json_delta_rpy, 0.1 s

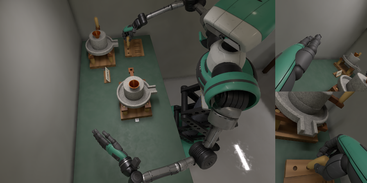R 586 -414 140, 4 -3 -100, 97 -24 4, 16, tips 16 34 123, 21 63 125, 3 67 126, -12 61 122, -28 63 110. L 492 355 231, 8 -97 -23, -98 -4 -19, 30, tips 55 -104 74, 27 -144 96, 4 -153 102, -18 -145 98, -40 -123 85. Base. Camera 354 615 976, 8 -55 -83, -99 -15 0

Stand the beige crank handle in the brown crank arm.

{"right": {"position": {"x": -3.4, "y": 16.0, "z": 9.7}, "rotation": {"roll": 0.2, "pitch": 0.0, "yaw": 0.5}, "grip": 0.01, "thumb": {"thumb_x": -1.0, "thumb_y": 0.9, "thumb_z": -0.1}}}
